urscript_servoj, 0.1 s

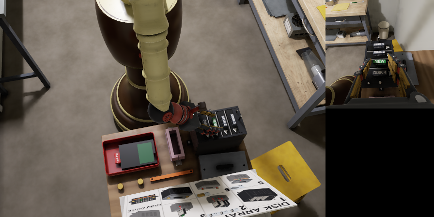R joints -1 28 48 80 67 50 32, 563 210 193, -4 71 -71, 100 5 -1, 56. Torso joints 364. Base. Camera 978 -26 1260, -42 5 -90, 15 99 -2
servoj([-0.0248, 0.4949, 0.8383, 1.3907, 1.1644, 0.8781, 0.5598])
rq_move(146)
set_torso([0.364])
set_base([0.000, 0.000, 0.0000])

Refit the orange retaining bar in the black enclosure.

servoj([-0.0235, 0.4489, 0.8213, 1.4248, 1.1411, 0.8896, 0.5939])
rq_move(189)
set_base([0.000, 0.000, 0.0002])
